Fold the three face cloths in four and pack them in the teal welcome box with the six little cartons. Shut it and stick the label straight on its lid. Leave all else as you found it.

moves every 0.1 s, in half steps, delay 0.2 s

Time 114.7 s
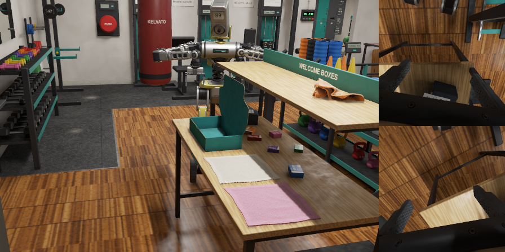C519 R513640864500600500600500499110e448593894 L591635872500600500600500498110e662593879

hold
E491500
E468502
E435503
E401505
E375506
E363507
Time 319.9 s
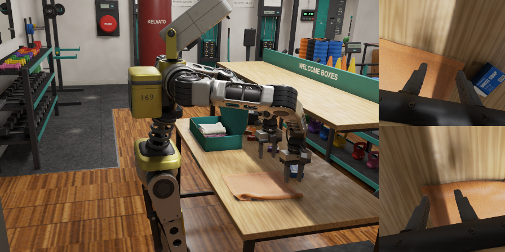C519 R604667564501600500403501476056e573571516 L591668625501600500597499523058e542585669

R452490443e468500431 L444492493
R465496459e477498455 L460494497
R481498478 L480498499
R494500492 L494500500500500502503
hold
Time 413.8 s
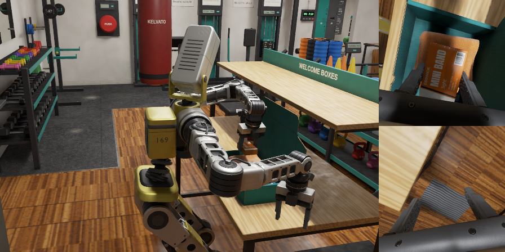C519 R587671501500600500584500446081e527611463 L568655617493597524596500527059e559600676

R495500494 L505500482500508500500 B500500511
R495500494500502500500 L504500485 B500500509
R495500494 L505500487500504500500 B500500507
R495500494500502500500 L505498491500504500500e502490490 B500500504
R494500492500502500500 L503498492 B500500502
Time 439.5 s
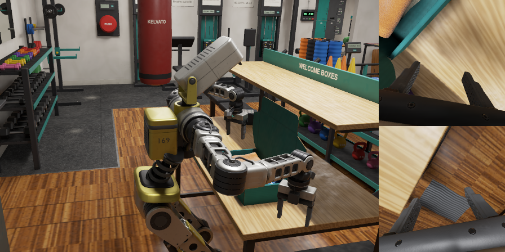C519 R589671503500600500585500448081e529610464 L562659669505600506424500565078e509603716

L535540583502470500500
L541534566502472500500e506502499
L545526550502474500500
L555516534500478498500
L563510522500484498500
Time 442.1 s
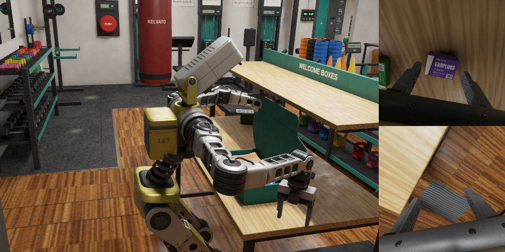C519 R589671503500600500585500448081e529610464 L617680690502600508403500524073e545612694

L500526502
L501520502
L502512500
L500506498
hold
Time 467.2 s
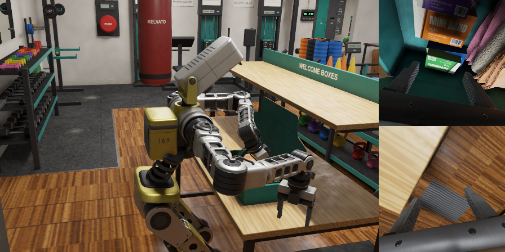C519 R589671503500600500585500448081e529610464 L585667588549586511477501597080e563608653

L432476502494500523500
L454486509496498516500
L476492521500498508500
L487496538501498504500
L489496553
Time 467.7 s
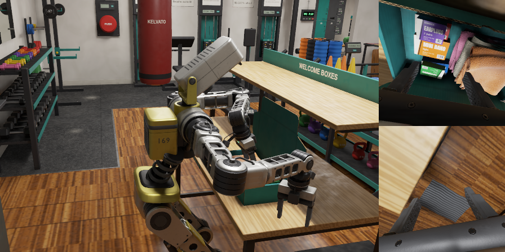C519 R589671503500600500585500448081e529610464 L567658588534594508477501597080e562606655

L492496568500498502500
L493496581499498504500
L492498591
L494498599501500502500
L495498604501498502500
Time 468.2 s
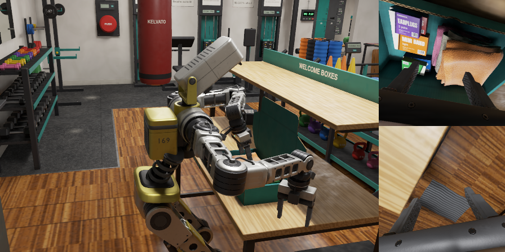C519 R589671503500600500585500448081e529610464 L564657604531595508475500597080e559606671

L496498608
L498498611501498502500
L499498611501498504500e396500598
L500500609
L499500605
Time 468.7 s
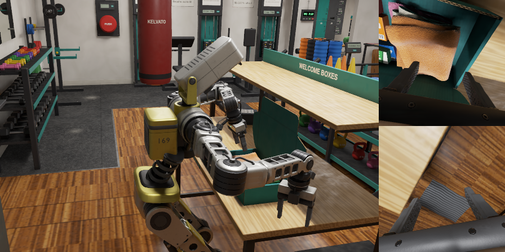C519 R589671503500600500585500448081e529610464 L563657632529595508475499597080e540608699

L499500597501498502500
L503500589502498500500
L508506584503498497500
L513512581502498492500
L519520581502498490500
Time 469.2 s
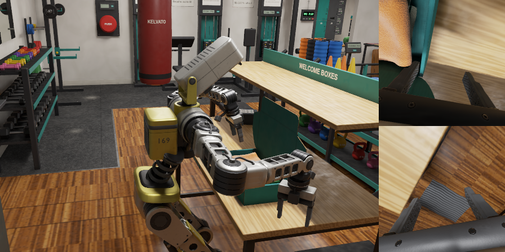C519 R589671503500600500585500448081e529610464 L563657659527596509473499596080e512610716

L526526580502498490500
L530530579502498490500
L532532578504498491500
L535530575504498491500
L538526573502498490500
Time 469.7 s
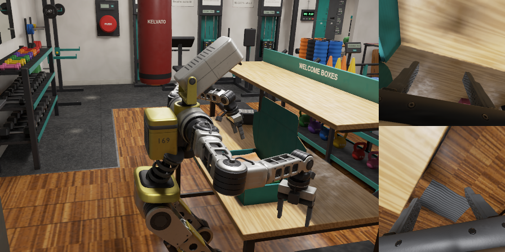C519 R589671503500600500585500448081e529610464 L569662680534593511472499596080e493612719

L538520571502498490500
L539516569502498490500
L541512568502498490500
L543508566502498490500
L548506565505500489500e518498500
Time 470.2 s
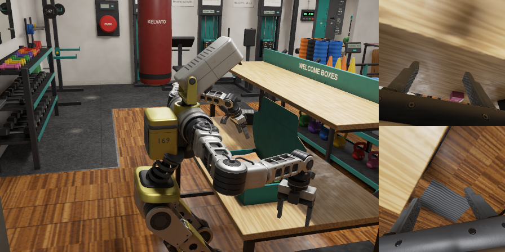C519 R589671503500600500585500448081e529610464 L579669700542590513470499595080e489614719

L552506564504500491500
L557504563502500490500
L557506559502498490500
L559506560502498490500
L564506559502500490500
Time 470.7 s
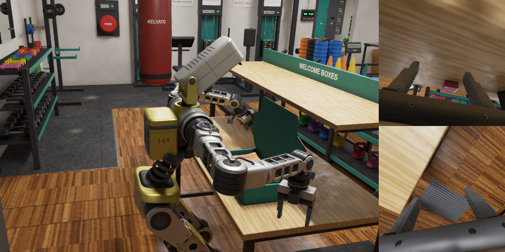C519 R589671503500600500585500448081e529610464 L592671717549586516470500595080e494614719

L568504558504500491500
L571502556505498489500
L573500555503498488500
L572500553502500490500e565508477
L558498539502500492500
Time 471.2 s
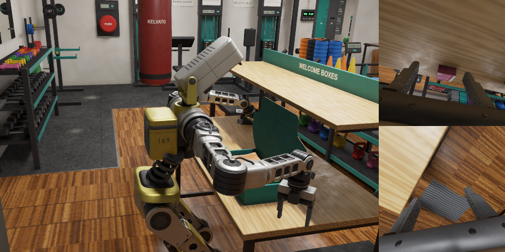C519 R589671503500600500585500448081e529610464 L610672733557580519469500595080e507617717

L543498527
L521500514
L507500504502500499500
hold
hold
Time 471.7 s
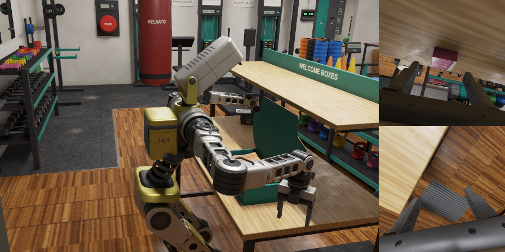C519 R589671503500600500585500448081e529610464 L623672743561577520469500595080e521620712

L506508501
L513516505500498500497
L521524507
L524528510
L524530510
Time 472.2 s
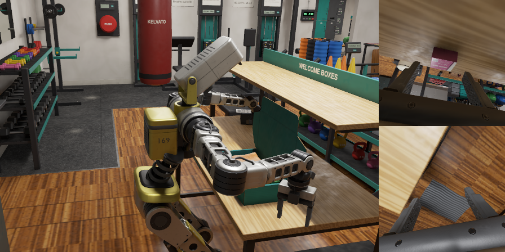C519 R589671503500600500585500448081e529610464 L624674743561577521468500595077e522620711

L524530512
L526530513500498500500
L524530512500498500497
L520520509
L509514506e556504442
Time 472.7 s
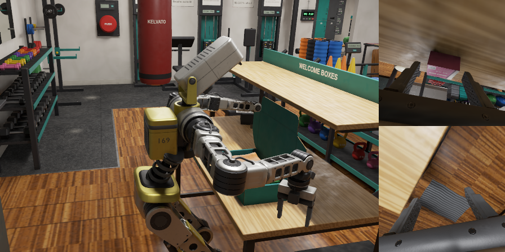C519 R589671503500600500585500448081e529610464 L631682746561577521468500595077e534626702

L502508500e533502465
hold
hold
hold
hold
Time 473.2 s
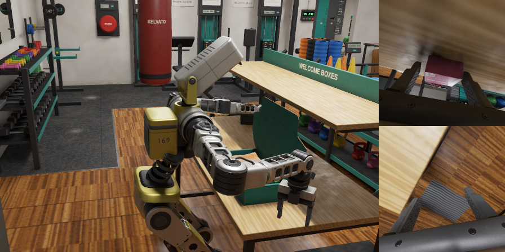C519 R589671503500600500585500448081e529610464 L633685747561577521467500595074e545627691

hold
L500500502500500500497
hold
L500500500500500500497
hold
L500500500500500500497
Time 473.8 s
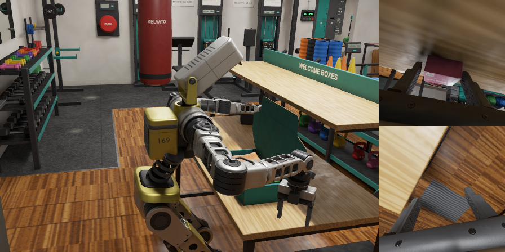C519 R589671503500600500585500448081e529610464 L633685747561577521467500594068e545627691

hold
L500500500500500500497
hold
L500500500500500500497
hold
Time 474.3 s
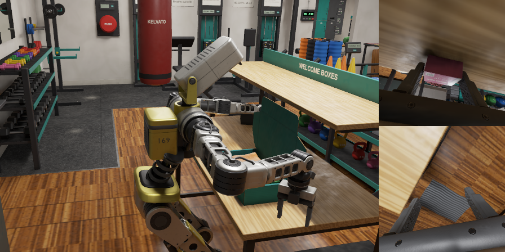C519 R589671503500600500585500448081e529610464 L633685747561577521467500594062e545627691

L500500500500500500497
hold
L500500500500500500497
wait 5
L498486501e468496537
L490478500
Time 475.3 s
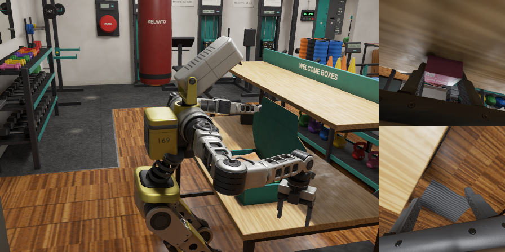C519 R589671503500600500585500448081e529610464 L633685747561577521467500594055e545627691

L480476497
L477462492
L468448488
L458452486
L455464481
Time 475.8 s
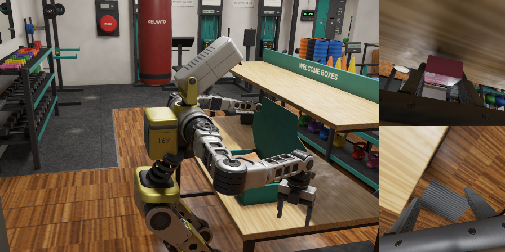C519 R589671503500600500585500448081e529610464 L630679746561577521467500594055e533624704

L451478472497500503500
L447486466496502507500
L442492459498502510500
L438496452498502510500e446482520
L434496443496502509500e444482517
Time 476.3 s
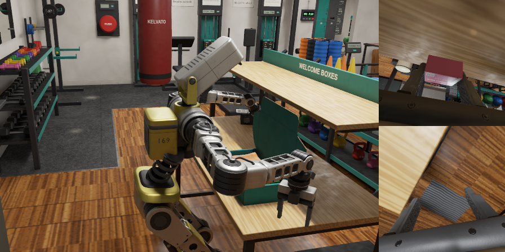C519 R589671503500600500585500448081e529610464 L616670740558579520467500594055e512617716

L431498438496502509500e441486514
L430500431497502512500
L431498428497502512500
L434496426496502509500
L436498425496502509500
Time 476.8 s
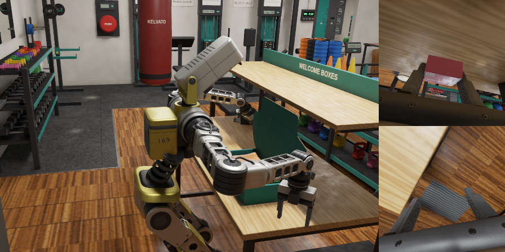C519 R589671503500600500585500448081e529610464 L599670726552584518468499595055e499614719

L439498423496502509500
L443496422498502510500
L451494424497502512500
L457492425495502511500
L460486426495502511500
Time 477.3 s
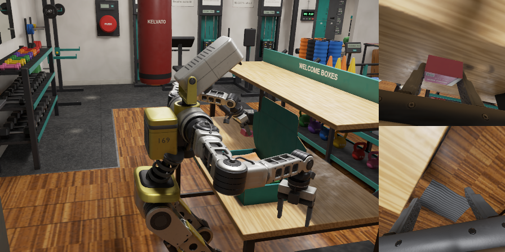C519 R589671503500600500585500448081e529610464 L582669706545588516469499595055e489613720

L460478426498502510500
L463472423498504510500
L463468423498504510500
Re500502500 L468466422498502510500e540484497
L470466421496502509500
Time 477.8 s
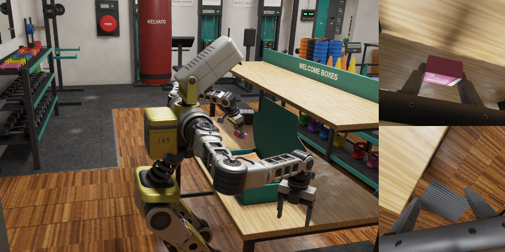C519 R589671503500600500585500448081e529610464 L571664686537592512471499596055e491612720

L474470420497502512500
L479476419497502512500
L489484419
L495492419497502503500
L498498415498502500500e590484462
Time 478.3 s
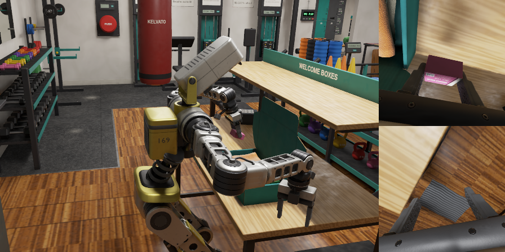C519 R589671503500600500585500448081e529610464 L563656665529595510473498596055e505609718

L503500412501502496500
L506500409501502496500
L508500407499502496500
L509500405499502494500
L509500405
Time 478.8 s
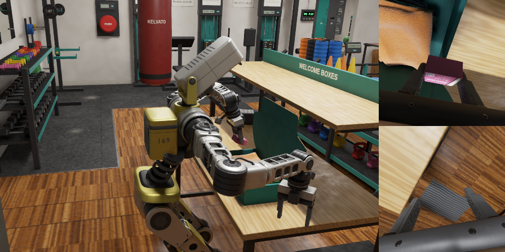C519 R589671503500600500585500448081e529611464 L563655642529595509474498597055e530605707

L511502406499502496500
L512502408499502494500
L512500410499502494500e554488406
L513500415501502494500
L514502419501502494500
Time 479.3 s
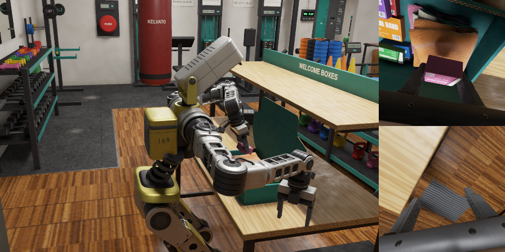C519 R589671503500600500585500448081e529611464 L566655617534594509475499597055e552604684

L515502423499502496500
L515502430499502494500
L516504436500502492500
L517518438500500490500
L521534441503500488500
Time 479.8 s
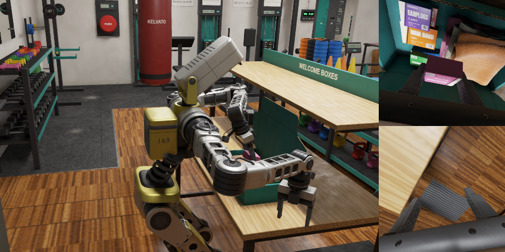C519 R589671503500600500585500448081e529611464 L570656596539592510477500597055e561603661

L520544451503500486500
L519550465501500486500
L513550481500502490500e501514471
L508546494
L504534501
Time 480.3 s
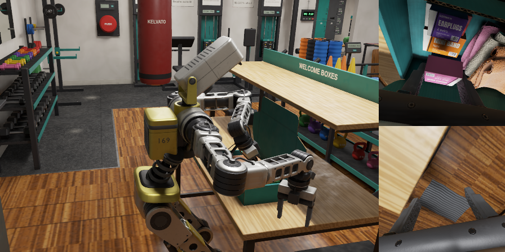C519 R589671503500600500585500448081e529611464 L575665582548587512476500597055e563606645

L501526502
L502514500
hold
hold
L500506502
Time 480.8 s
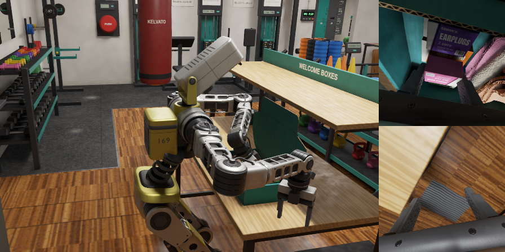C519 R589671503500600500585500448081e529611464 L576673581550586511477500597055e563610644

L500516502
L500520500
L499516498
L498510500
hold
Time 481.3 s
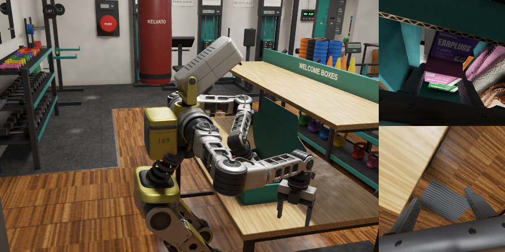C519 R589671503500600500585500448081e529611464 L576677581550586512477500597055e563611643

hold
L500502500500500500496
hold
hold
hold
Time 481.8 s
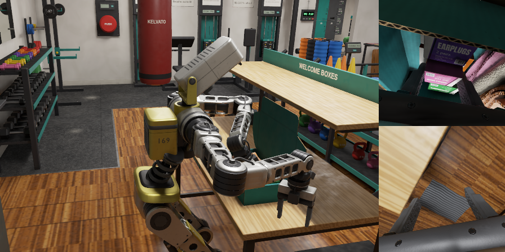C519 R589671503500600500585500448081e529611464 L576677581551585512477500597055e563612643

L502502500500500502516
hold
hold
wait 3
L492482498
L487464495
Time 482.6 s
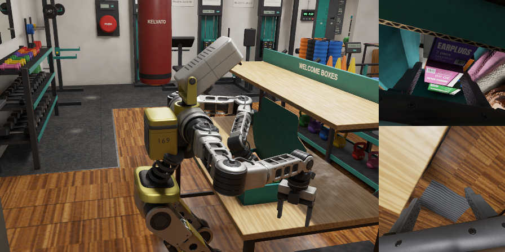C519 R589671503500600500585500448081e529611464 L576678581550586512477500597070e563612643

L483448496
L482440498
L483434504503506505500
L485434509506514510500e498462518
L486436517507516512500e496462524
